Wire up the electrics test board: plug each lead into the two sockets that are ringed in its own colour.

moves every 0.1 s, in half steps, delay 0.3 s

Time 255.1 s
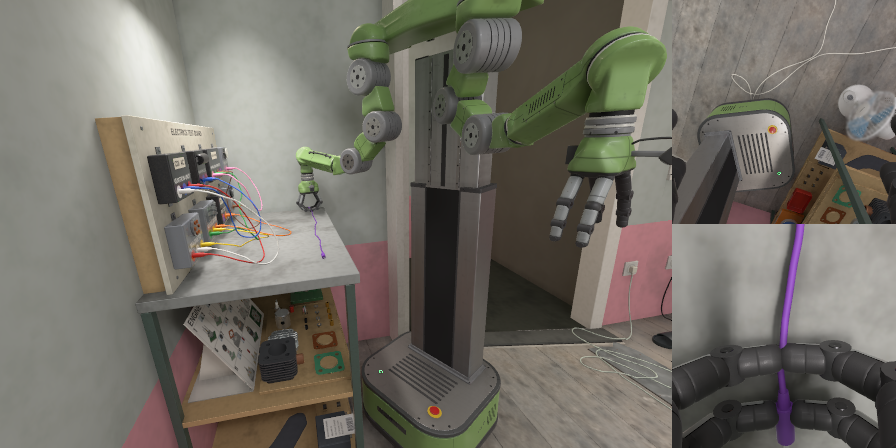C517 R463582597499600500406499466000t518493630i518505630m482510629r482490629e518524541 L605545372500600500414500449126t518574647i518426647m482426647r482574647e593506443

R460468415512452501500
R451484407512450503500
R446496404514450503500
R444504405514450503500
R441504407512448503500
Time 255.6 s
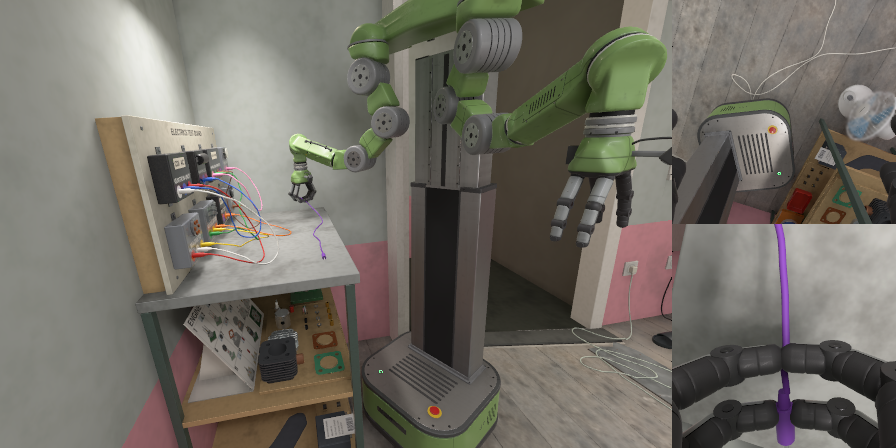C517 R454569577495599512427505432000t518493630i518505630m482510629r482490629e522523533 L605546371500600500414500449126t518574647i518426647m482426647r482574647e593506443

R441506407512448503500
R442510405514450503500
R438516410514450503500
R428518426514450503500
R419516446512452503500
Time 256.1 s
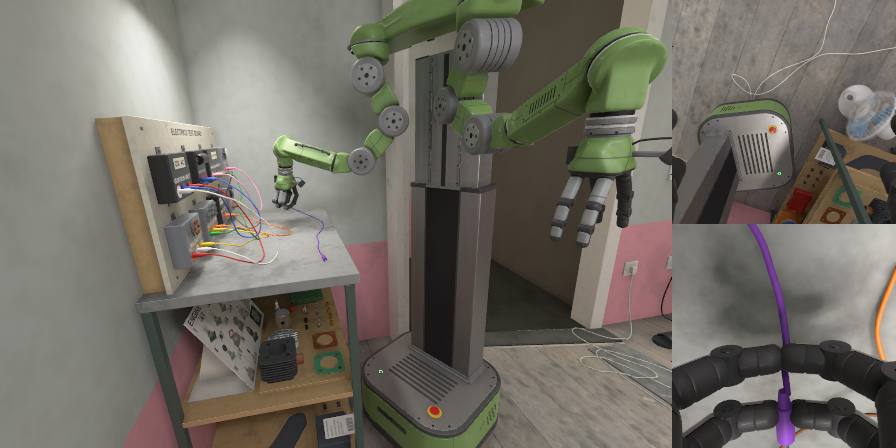C517 R439571554487597520462514408000t518493630i518505630m482510629r482490629e521525529 L605546371500600500414500449126t518574647i518426647m482426647r482574647e593506443

R410510471510456502500
R410506489510462502500
R420504496507472504500
R435504498503484503500
R451502498501492502500
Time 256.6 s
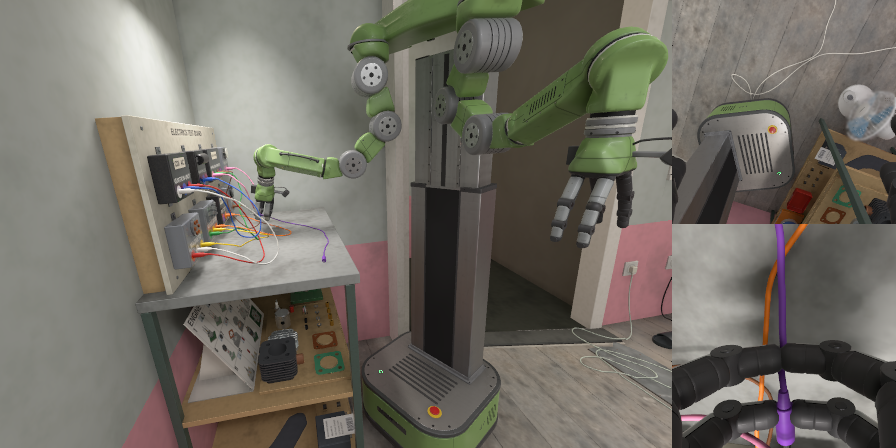C517 R415575538475594524507526404000t518493630i518505630m482510629r482490629e507526527 L604546371500600501414500449126t518574647i518426647m482426647r482574647e593506443

R467500500
R484500500
hold
hold
hold
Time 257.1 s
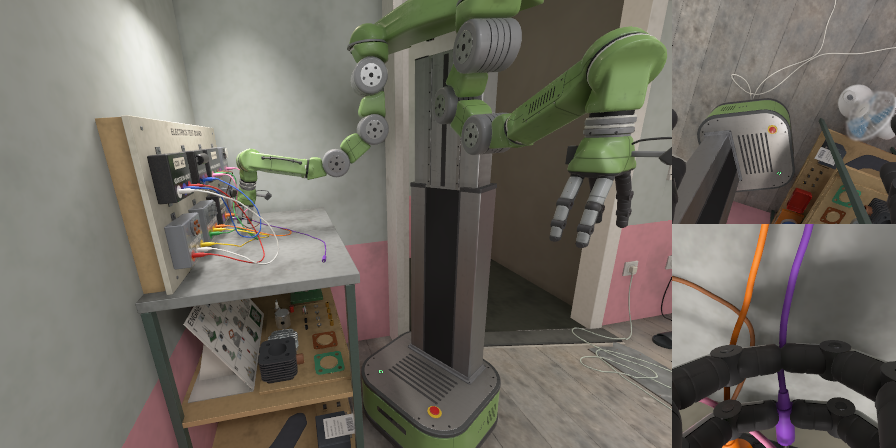C517 R402576537472593523515528405000t518493630i518505630m482510629r482490629e497524527 L604546371500600500414500449126t518574647i518426647m482426647r482574647e593506443

hold
hold
hold
hold
hold
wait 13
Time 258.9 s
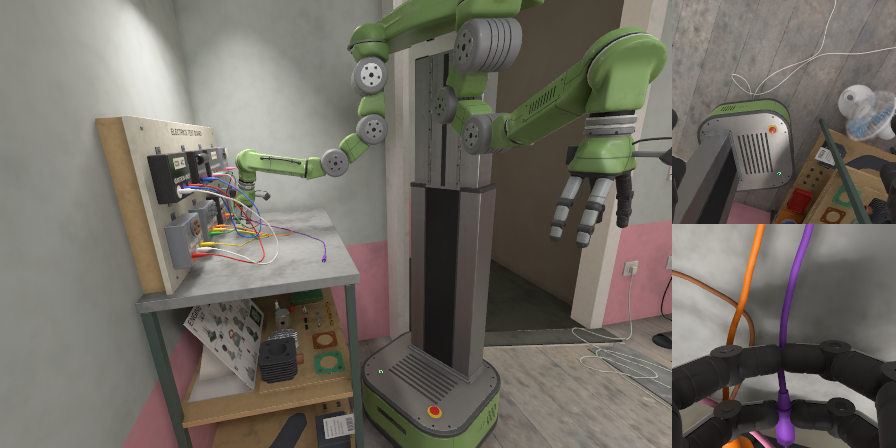C517 R402576537471593523515528405000t518493630i518505630m482510629r482490629e497524527 L604546371500600500414500449126t518574647i518426647m482426647r482574647e593506443

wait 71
R492496498500502500500
R483494496500504500500
R481494495
R486498497
R492498500
R492496500
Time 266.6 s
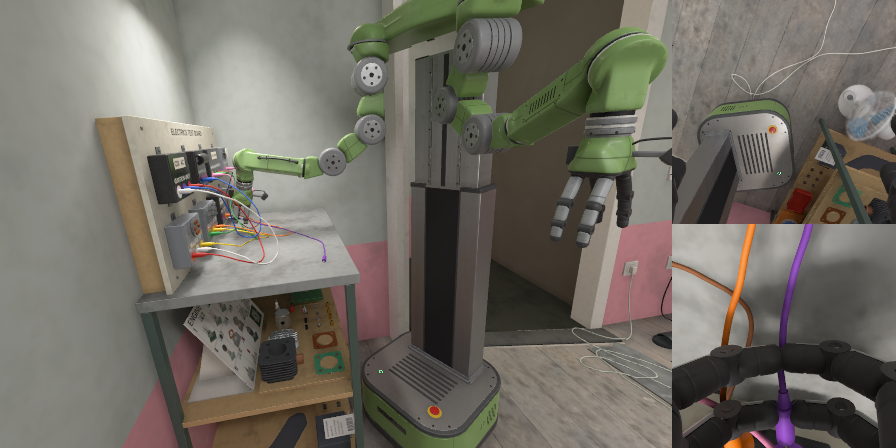C517 R399575536472593524513528405000t518493630i518505630m482510629r482490629e493522526 L604546371500600500414500449126t518574647i518426647m482426647r482574647e593506443

R494498500
R494500500
hold
hold
Re494510500
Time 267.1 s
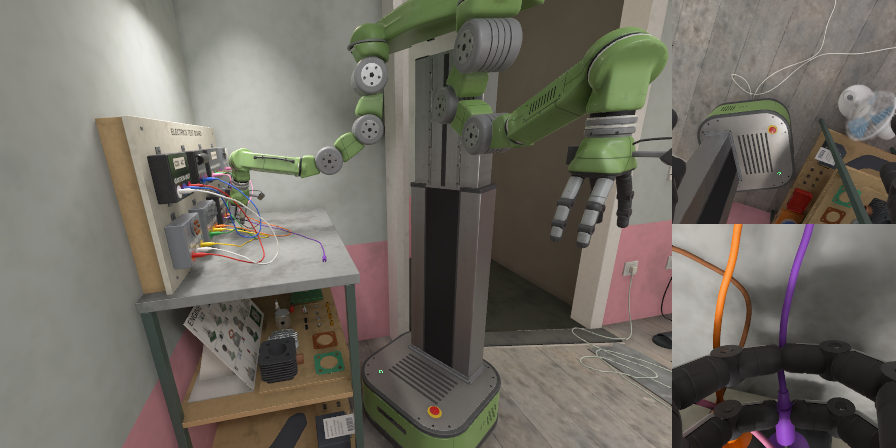C517 R397575536472593524513529405000t518493630i518505630m482510629r482490629e491522526 L605546371500600501414500449126t518574647i518426647m482426647r482574647e593506443

hold
hold
hold
R498498500
R494496499
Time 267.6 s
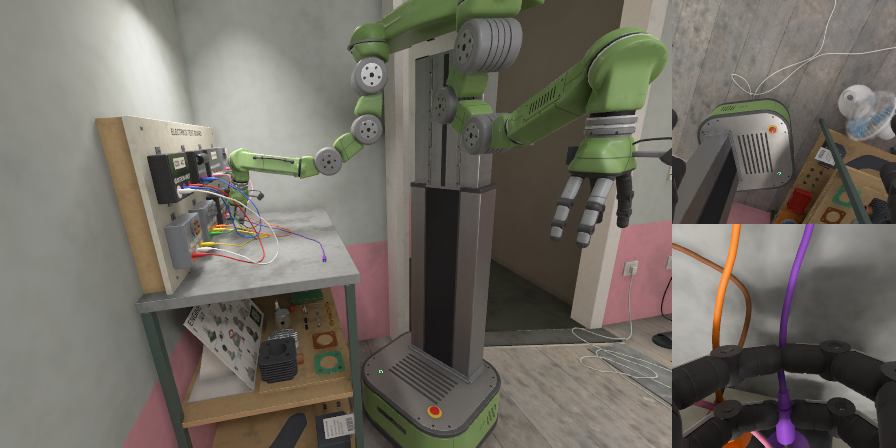C517 R397575536472593524513529405000t518493630i518505630m482510629r482490629e491522526 L605546371500600501414500449126t518574647i518426647m482426647r482574647e593506443

R490494498
R488490497
R485486494
R481482493
R479482493
R479484493i500473477
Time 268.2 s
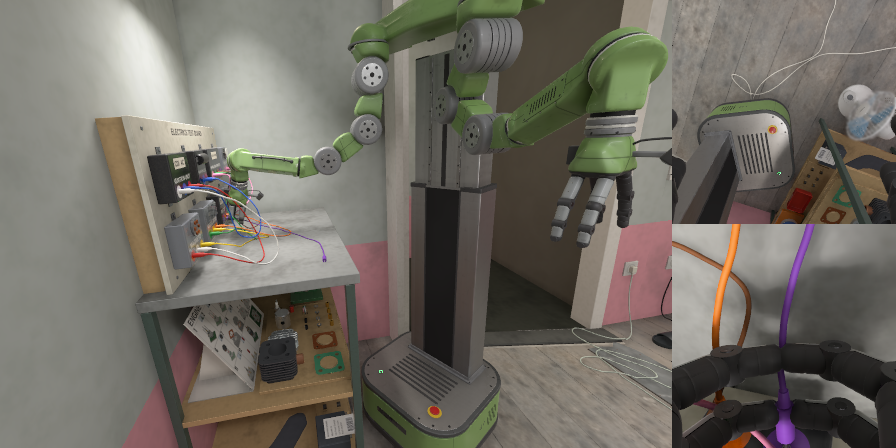C517 R396574535472593524513529405000t518493630i518505630m482510629r482490629e490521526 L605546372500600500414500449126t518574647i518426647m482426647r482574647e593506443

R475484494
R473484493
Rt500518486
R481488495m500473479
hold
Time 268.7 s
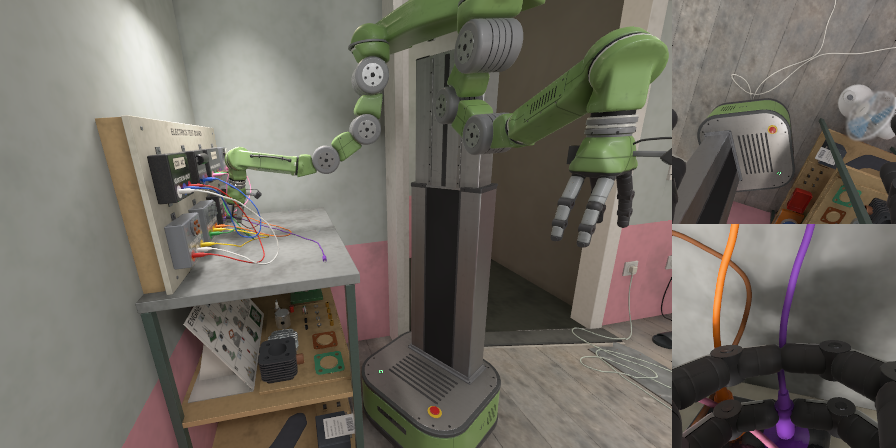C517 R394573535472593525513529405000t518493630i518505630m482511630r482489629e488520525 L605546372500600500414500449126t518574647i518426647m482426647r482574647e593506443

Ri500473477
R483488496
R492492498t501511491i500482485m500481486r500519486
R500498500t501497499i500500496m500496496r500504496
R502498500t500488500i500513499m500508500r500492500
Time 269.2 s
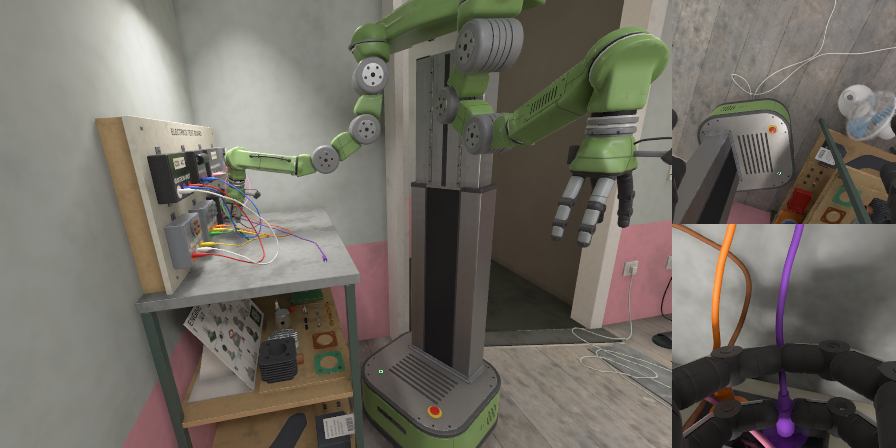C517 R394573535471592525513530405000t518494630i518504630m482511630r482489630e488521525 L605546372500600500414500449126t518574647i518426647m482426647r482574647e593506443

Rt500487501i500516500m500511501r500490501
R501498502t500488502i500515502m500512502r500490502
R503496503t500496500i500507501m500505501r500495501
R515486500i500501500r500499500
R529476499499500496500t500501500i500499500m500499500
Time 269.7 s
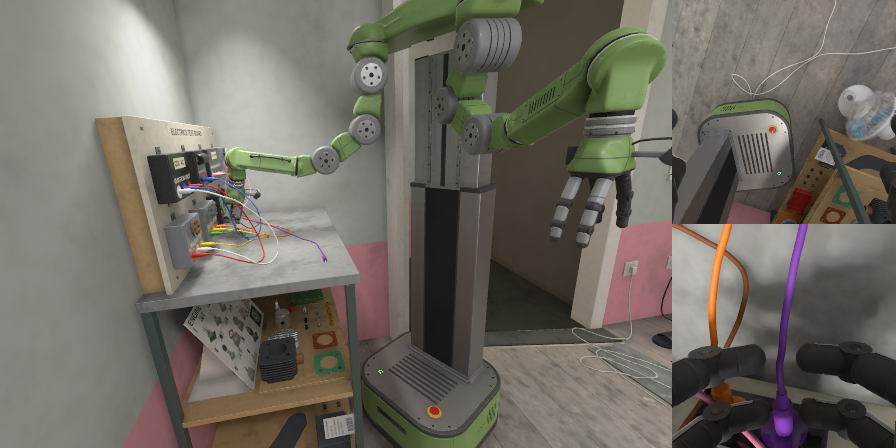C517 R394573534471592524513529405024t518479631i518519630m482520630r482480630e489521525 L604546371500600501414500449126t518574647i518426647m482426647r482574647e593506443

R552474505499494496500
R573478513499488496500
R590484519500478492500
R601490526501468490500
R604492531501464488500
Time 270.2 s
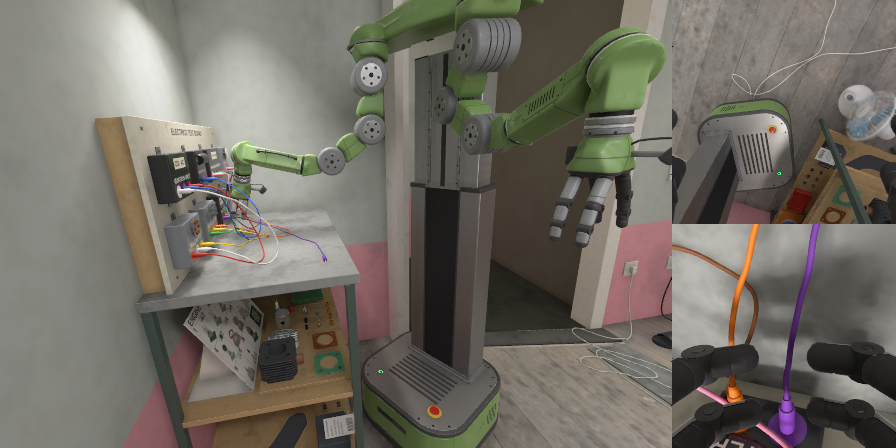C517 R404568536471593522518528406025t518479631i518520630m482521631r482479630e498523526 L604546371500600500414500449126t518574647i518426647m482426647r482574647e593506443

R602492522501462488500
R587492481501458488500
R570492437502456486500
R553494404502458486500
R542496383501460488500
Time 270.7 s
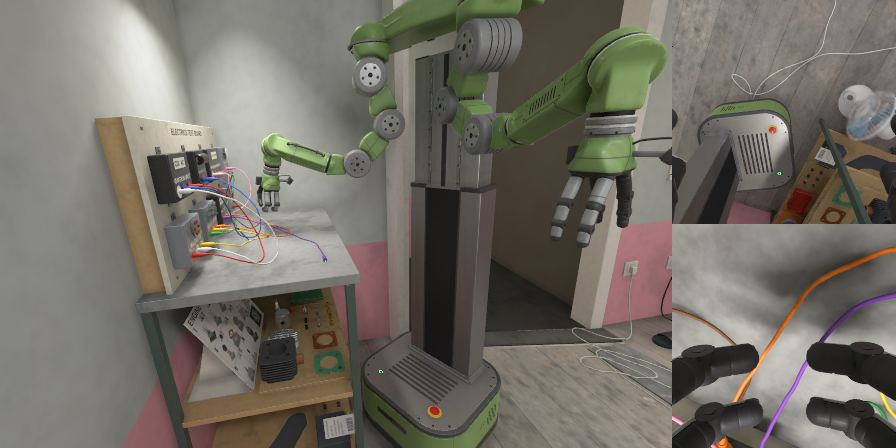C517 R430565538474595514551526418025t518479631i518520630m482521631r482479630e521527529 L605546372500600500414500449126t518574647i518426647m482426647r482574647e593506443

R540498376499460487500
R542500375499458487500
R546500376499460487500
R552500377499460487500
R567500385499460487500
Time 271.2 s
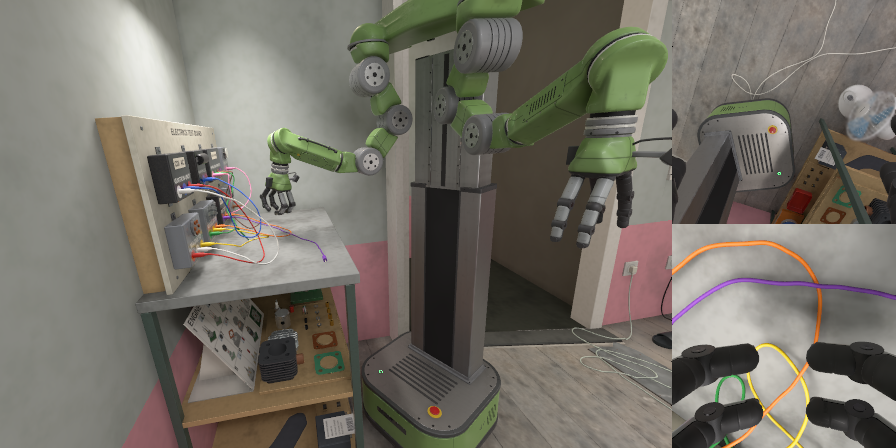C517 R444564504481598506583519447025t518479631i518520630m482521631r482479630e525524527 L605546371500600501414500449126t518574647i518426647m482426647r482574647e593506443

R581500395499460487500
R588504407499458487500
R590512416497458487500
R589532426497460487500
R585550435499460487500
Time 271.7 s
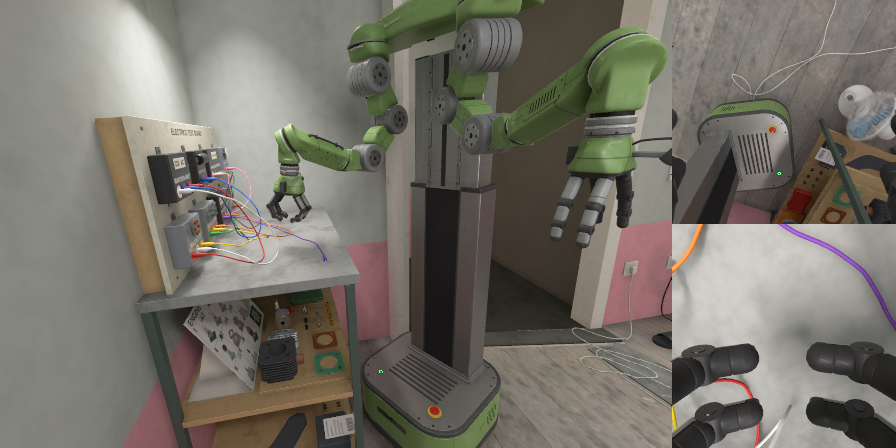C517 R464565476490599502598510482025t518479631i518520630m482521631r482479630e526522524 L605546371500600501414500449126t518574647i518426647m482426647r482574647e593506443

R572560446499464487500
R556564459499470489500
R535566478500480494500
R515560491499490498500
R504546501
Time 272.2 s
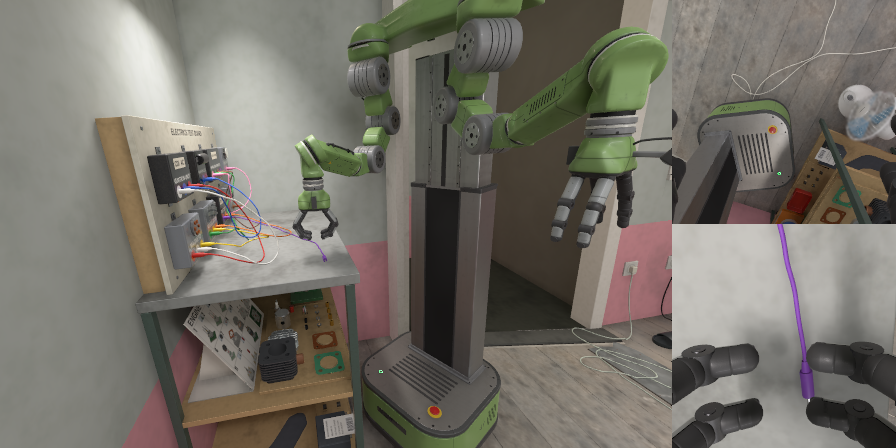C517 R482577461499600501599501512025t518479631i518520630m482521631r482479630e527524523 L605546371500600501414500449126t518574647i518426647m482426647r482574647e593506443

R501530502
R501514502498500500500
Re499520498
hold
R500500502
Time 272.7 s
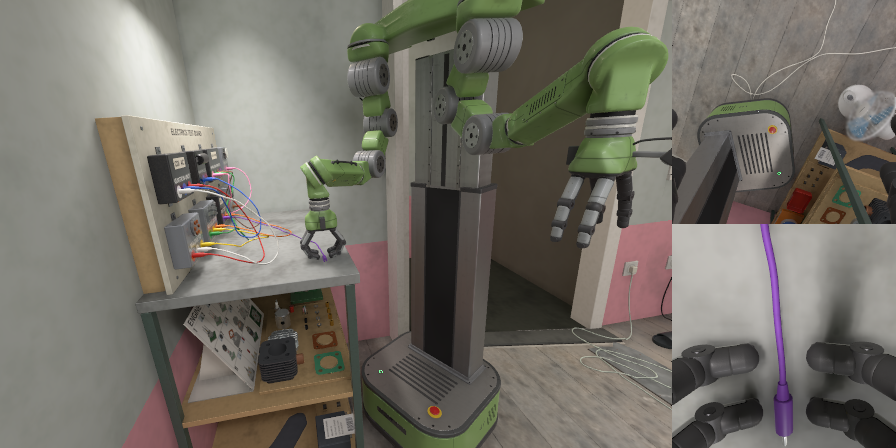C517 R484588460500600500599500516025t518479631i518520630m482521631r482479630e527528524 L605546371500600501414500449126t518574647i518426647m482426647r482574647e593506443

hold
Rt500503500i500498500m500497500r500503500
R501500502t500505500i500496500m500495500r500505500
Ri500496500m500495500
R501500504t500503500i500496500m500495500r500505500
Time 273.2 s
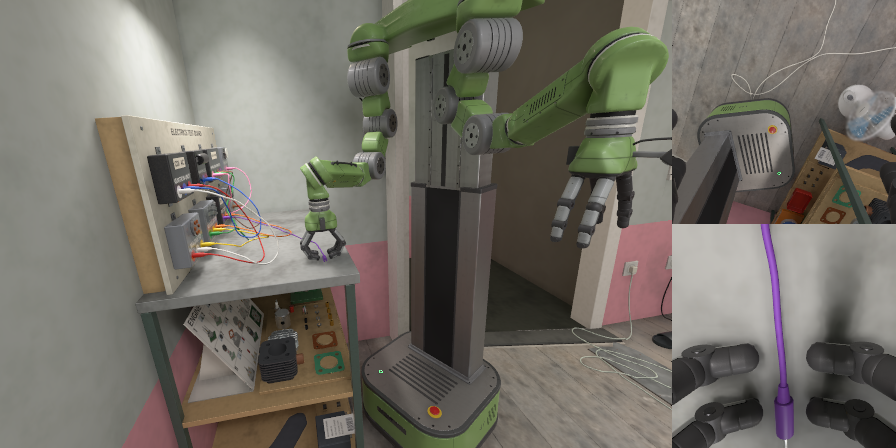C517 R484588460500600500599500516024t518480631i518520630m482520631r482480630e527529524 L605546371500600501414500449126t518574647i518426647m482426647r482574647e593506443

Rt500503500i500496500m500495500r500505500e499510498
Rt500503500i500496500m500495500r500505500
Rt500503500i500496500m500495500r500505500
Rt500504500i500496500m500499500r500499500
Rt500504500i500496501m500500499r500499500
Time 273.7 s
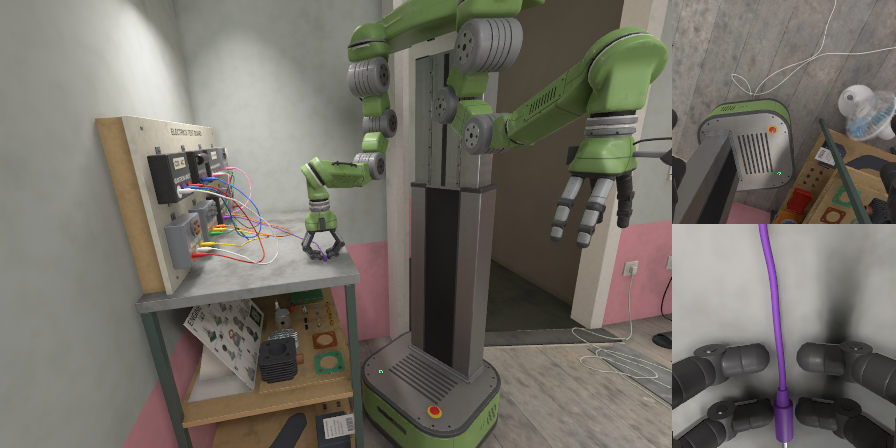C517 R484588461500600500599500516011t518486631i518513630m482512631r482487631e527530524 L605546371500600501414500449126t518574647i518426647m482426647r482574647e593506443

Rt500504499i500495500
Rt500504500i500495500
Rt500504500i500495500
Rt500504500i500495500
Rt500505499i500494499
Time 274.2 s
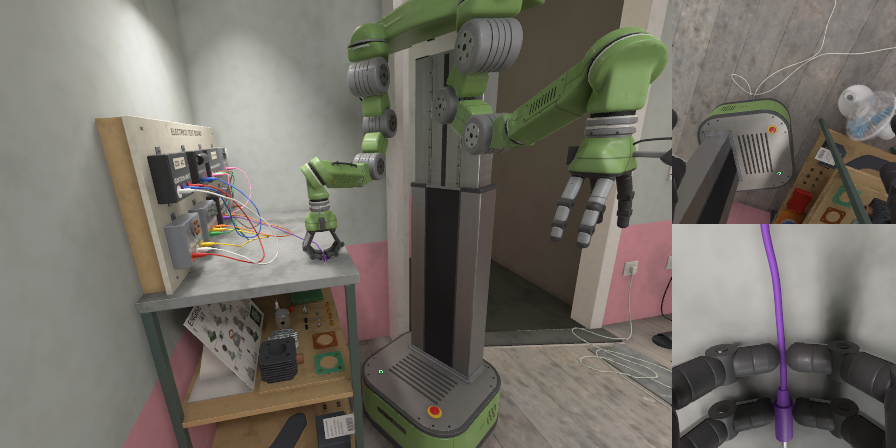C517 R484588461500600500599500516000t518492631i518508631m482512630r482486631e527530524 L605546371500600501414500449126t518574647i518426647m482426647r482574647e593506443

Rt500504497i500493496m500495498r500506497
R500496502t500511491i500482487m500484491r500517490
R500490502t500518485i500473477m500475482r500526481
R500478500t500519484i500471475m500474480r500527479
R501468502m500474480
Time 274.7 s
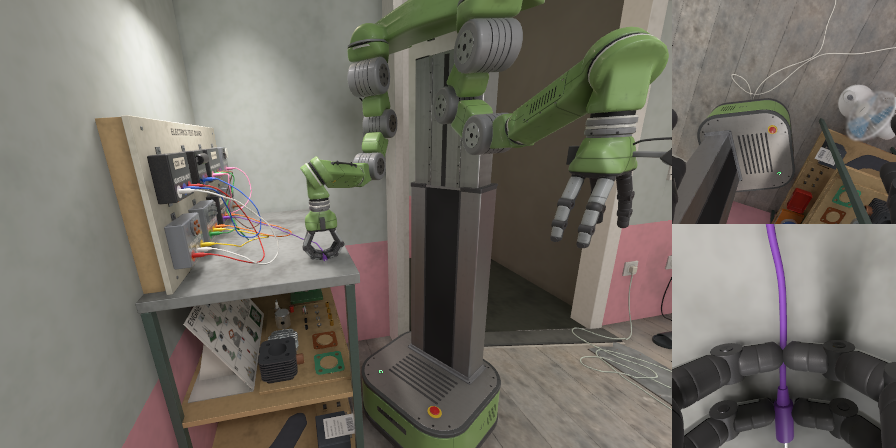C517 R484588460500600500599500516000t518494631i518506631m482510629r482489630e527529524 L605546371500600501414500449126t518574647i518426647m482426647r482574647e593506443

R501458502
R501456502
R500470500
hold
hold
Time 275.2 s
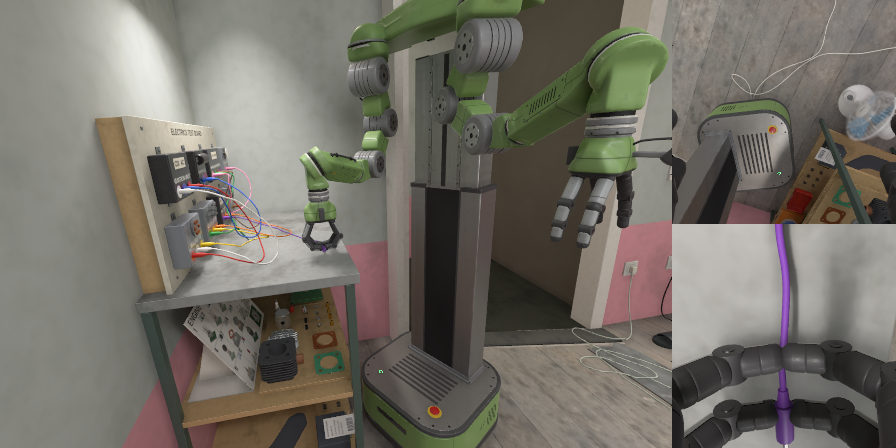C517 R484579460500600500599500516000t518494630i518505631m482510629r482489629e527527524 L605546371500600501414500449126t518574647i518426647m482426647r482574647e593506443

hold
hold
hold
R501500504
hold
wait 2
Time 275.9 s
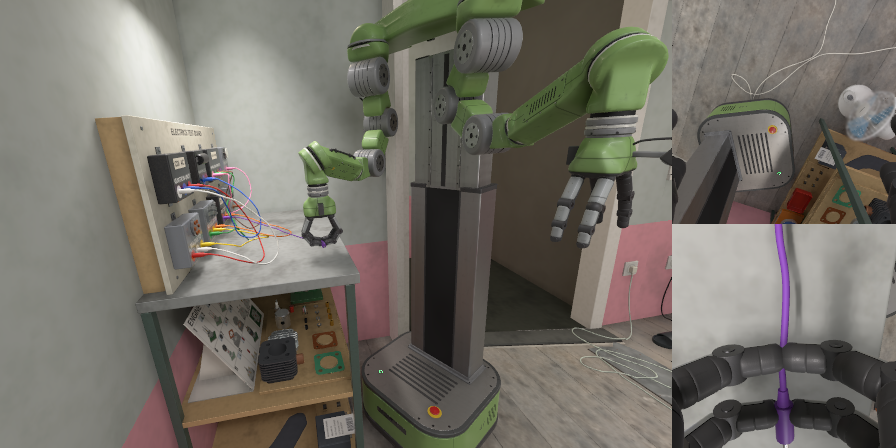C517 R484578461500600500599500516000t518494630i518505631m482510629r482489629e527526523 L605546371500600501414500449126t518574647i518426647m482426647r482574647e593506443

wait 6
R484486523496510499500
R462472544494522499500
R438460556491532496500
R420454562491538496500
R411452572490542498500
R411452582488542497500
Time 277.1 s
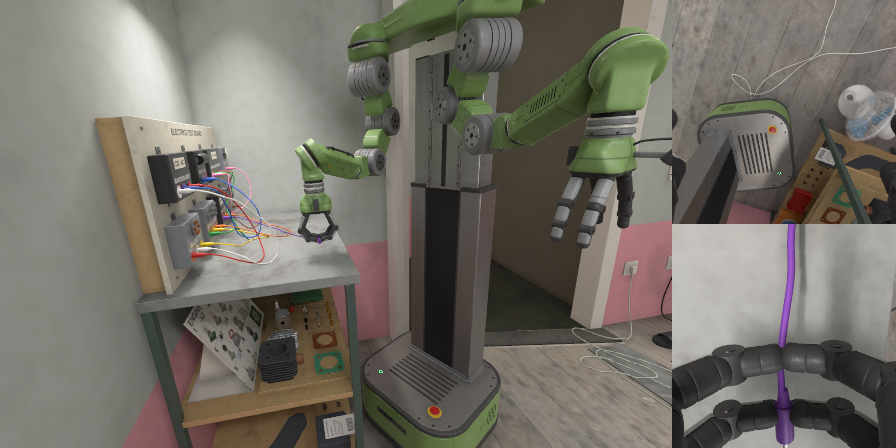C517 R478574466501600497600499505000t518494630i518505631m482510629r482489629e527525525 L605546371500600501414500449126t518574647i518426647m482426647r482574647e593506443

R415452592488544497500
R417452599490544498500
R426452603491544496500
R436452603489544495500t500519485
R445452604488544497500
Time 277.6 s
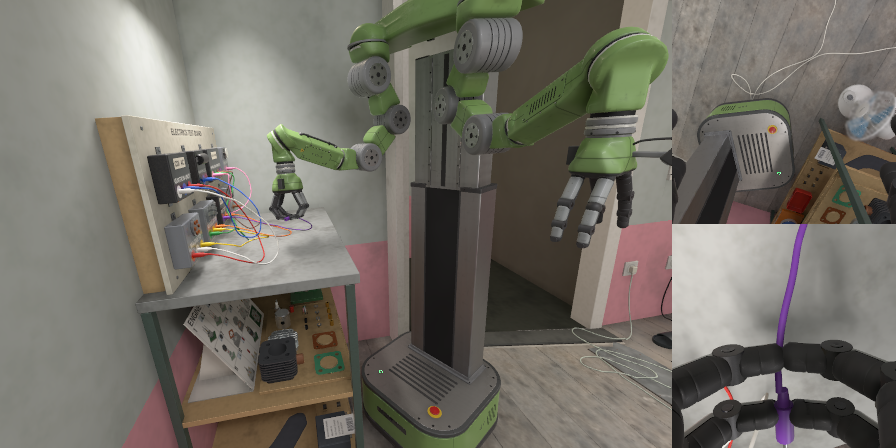C517 R452560490501599483592492462000t518494631i518506631m482510629r482489629e521519525 L605546371500600501414500449126t518574647i518426647m482426647r482574647e593506443

R451452601490542498500
R455450596490542498500r500527480
R454450591490544498500t500519484
R451452589491544496500
R449452588491544496500
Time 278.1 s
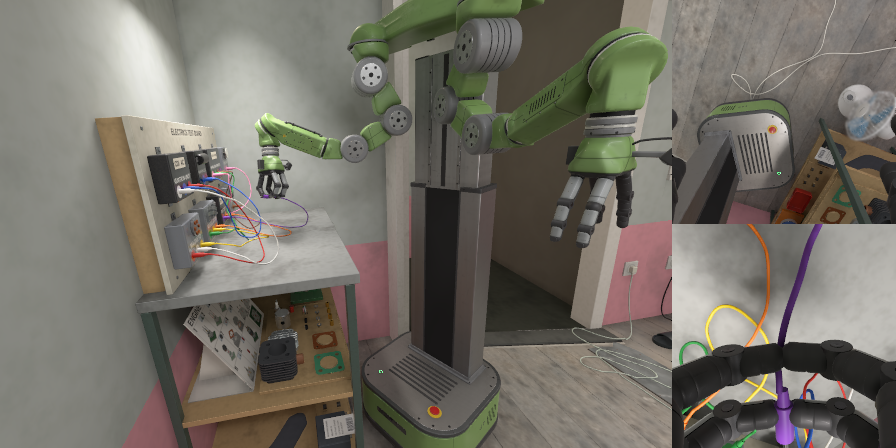C517 R437547517497596472569482430000t518494631i518506632m482510629r482489629e512510530 L605546371500600501414500449126t518574647i518426647m482426647r482574647e593506443

R449452586488544497500
R446454581488542497500
R436466574490542498500
R428482564492538498500
R427498550494528499500
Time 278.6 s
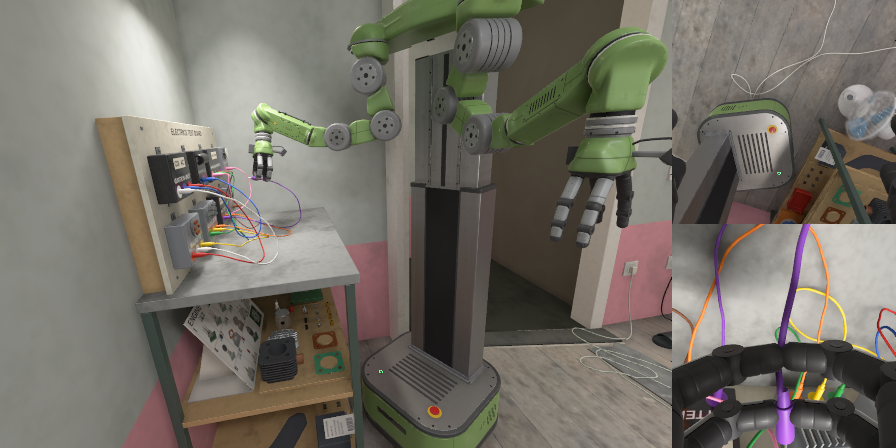C517 R422534541488593465535471411000t518494631i518506632m482510629r482489629e499499539 L604546371500600501414500449126t518574647i518426647m482426647r482574647e593506443

R429506536498518500500
R441508520500508502500
R456506509
R479504501501502502500
hold
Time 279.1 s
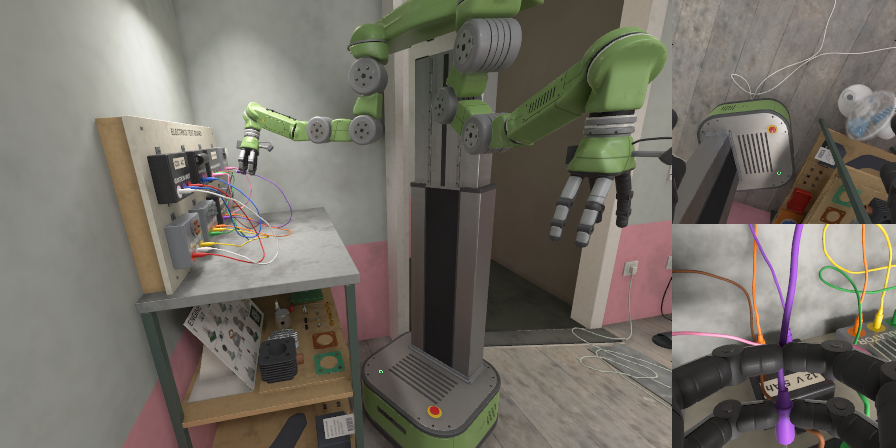C517 R403533553483591463513465407000t518494631i518506632m482510629r482489629e483494548 L604545372500600500414500449126t518574647i518426647m482426647r482574647e593506443

hold
hold
Re496508501
hold
R494498500
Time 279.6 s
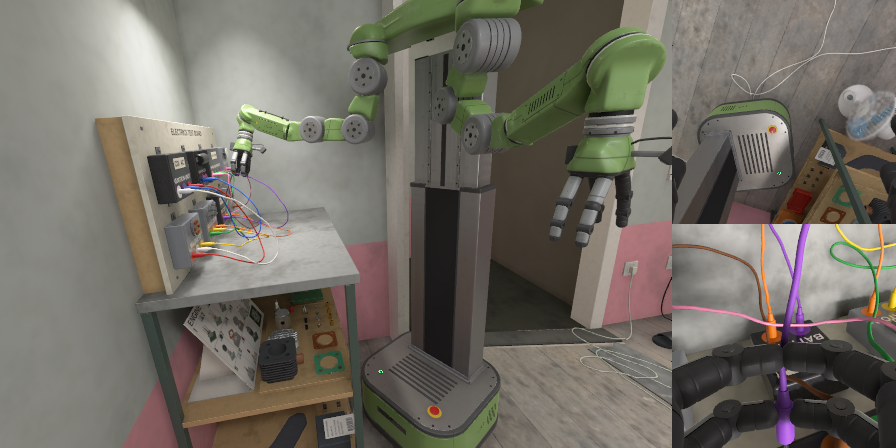C517 R400533554481591464512466407000t518494631i518506631m482510629r482489629e481494548 L604545372500600500414500449126t518574647i518426647m482426647r482574647e593506443

R484496498500498500500
R480492497
R484492498
R490494499
R494496499
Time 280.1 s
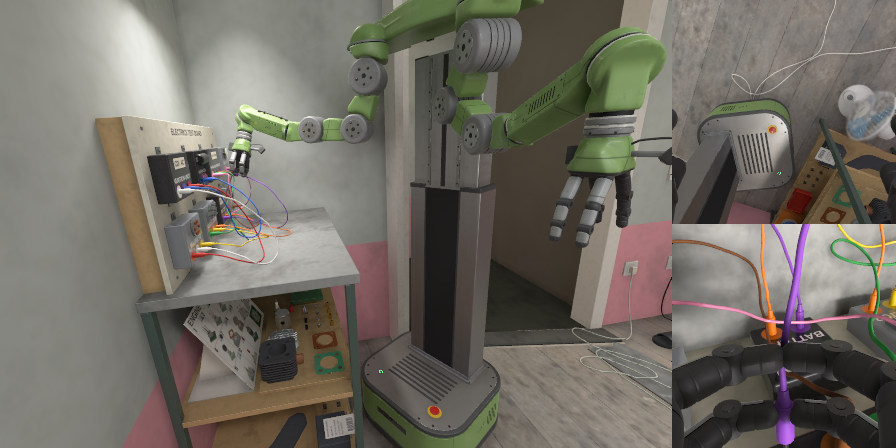C517 R396533553482591464513466407000t518494631i518506631m482510629r482489629e478493549 L604545372500600500414500449126t518574647i518426647m482426647r482574647e593506443

R496496499
R496498499
R496496499
R494496499
R492494500
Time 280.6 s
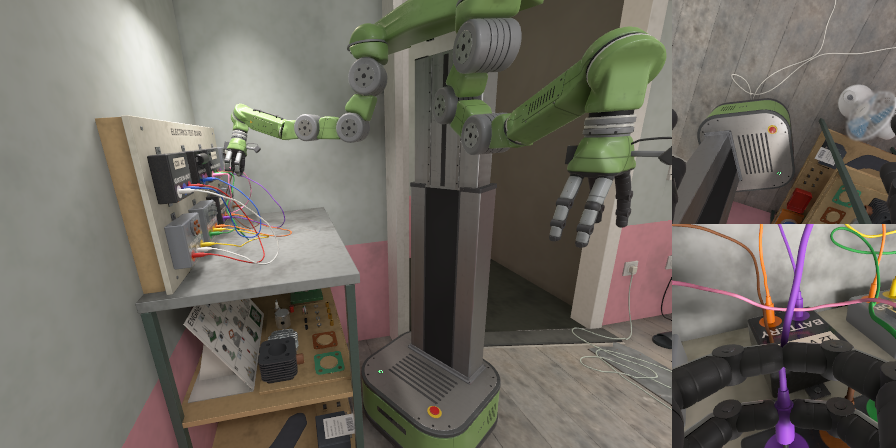C517 R394532553482591464513466407000t518494631i518506632m482510629r482489629e476492549 L604545372500600500414500449126t518574647i518426647m482426647r482574647e593506443

R487490501
R485486500
R483482502
R479482501
R479486501m500473479
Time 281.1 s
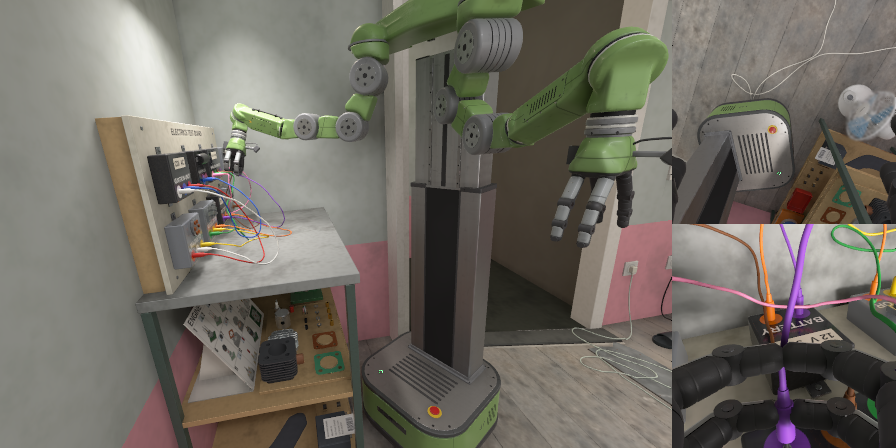C517 R393531553482591464513466407000t518494631i518506631m482510629r482490629e474491550 L605546372500600500414500449126t518574647i518426647m482426647r482574647e593506443

R478486498
R478488498
R480488499
hold
hold
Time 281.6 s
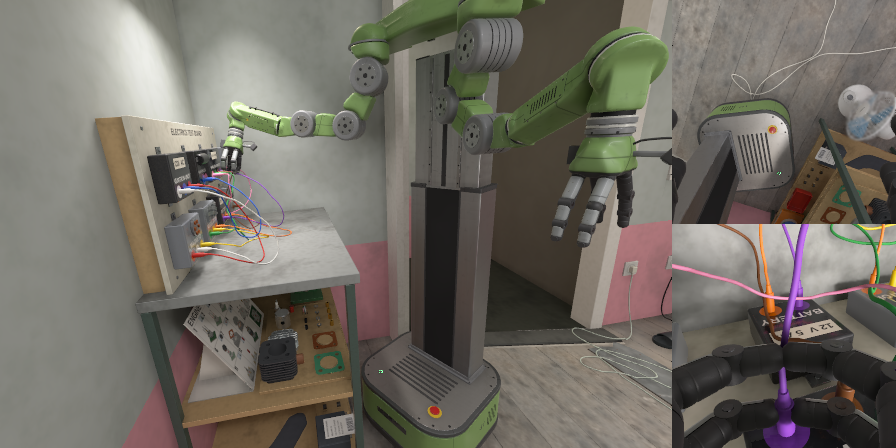C517 R391530553483592464513466407000t518494631i518506631m482511630r482490630e471488550 L605546372500600500414500449126t518574647i518426647m482426647r482574647e593506443

hold
R492494500t500517486i500474478m500475481r500524482
R500500500t500505493i500489489m500487491r500512491
R502500500t500491499i500507498m500504499r500496499
Rt500486500i500515500m500510501r500490501
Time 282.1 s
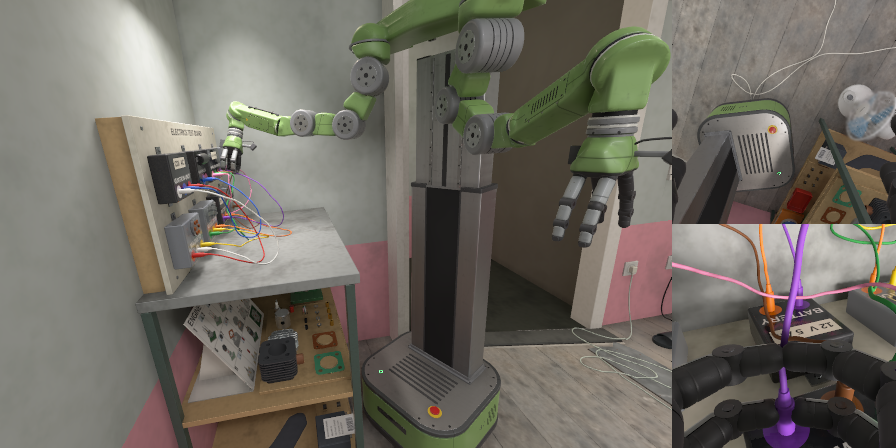C517 R391530553482591464513466407000t518494631i518506631m482510630r482489630e472488550 L605546372500600500414500449126t518574647i518426647m482426647r482574647e593506443

Rt500486501i500516501m500511501r500489501
R504498501t500492501i500510501r500492501
R513488505t500499500m500503500r500497500
R524480510
R540476512m500499500r500501500
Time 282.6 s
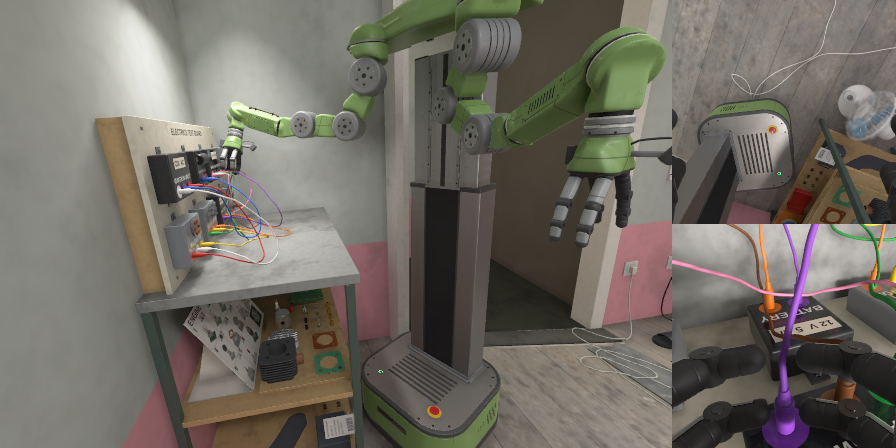C517 R390530553482591464513466407024t518479630i518519631m482520631r482480630e472489550 L604545372500600500414500449126t518574647i518426647m482426647r482574647e593506443

R556478514
R573484514i500499500
R583490513500500500500
R583494513
R576496511
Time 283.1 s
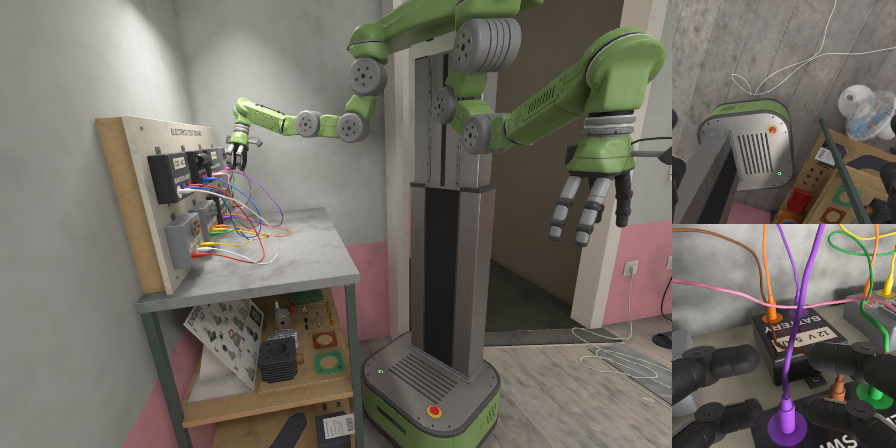C517 R400526557481591464513466407026t518479630i518521631m482521631r482479630e482490550 L604545372500600500414500449126t518574647i518426647m482426647r482574647e593506443

R563496510
R552496507
R532498504
hold
hold
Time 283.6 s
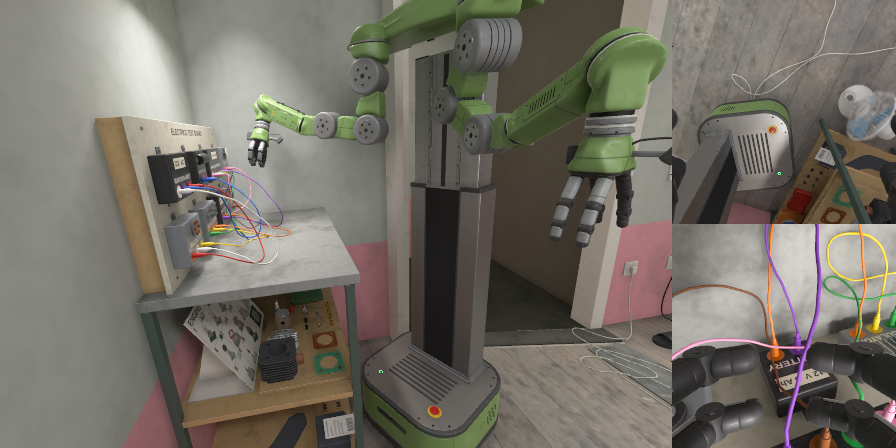C517 R419524560480591464513466407025t518480630i518520630m482521631r482479630e497491547 L605546372500600500414500449126t518574647i518426647m482426647r482574647e593506443

hold
hold
hold
hold
hold
